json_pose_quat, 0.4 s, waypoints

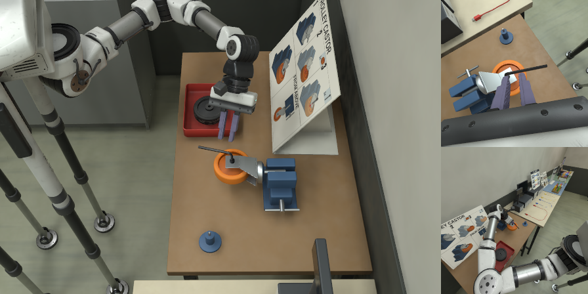R 605 -237 182, -33 -51 -79, -84 54 1, 17. Camera 425 -947 1150, 13 57 -81, 97 -26 -3
{"arm": {"position": [0.605, -0.237, 0.182], "rotation": [0.283, 0.455, -0.831, 0.151], "gripper": 0.017}}

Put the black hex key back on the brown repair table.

{"arm": {"position": [0.628, -0.242, 0.153], "rotation": [0.390, 0.428, -0.787, 0.215]}}
